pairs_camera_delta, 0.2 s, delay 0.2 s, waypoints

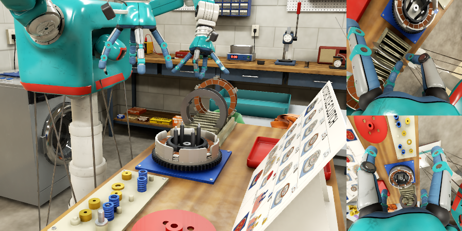R -80 -112 716, -3 96 28, -24 -28 93, 126, tips 0 -73 123, 72 0 123, 0 72 123, -72 0 123. L 84 -134 1086, -14 99 -9, -45 -14 -88, 12, tips 0 13 123, 95 0 110, 0 -13 123, -94 0 110. Base. Camera 1242, 2 -96 -28

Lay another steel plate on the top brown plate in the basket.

R: position x=+0 y=+0 z=+0 | L: position x=+5 y=+12 z=+23 rotation rx=+16.0 ry=-3.8 rz=-12.7 grip=+1 index index_x=+2 index_y=+0 index_z=-2 middle middle_x=+0 middle_y=-1 middle_z=+1 ring ring_x=-2 ring_y=+0 ring_z=-1
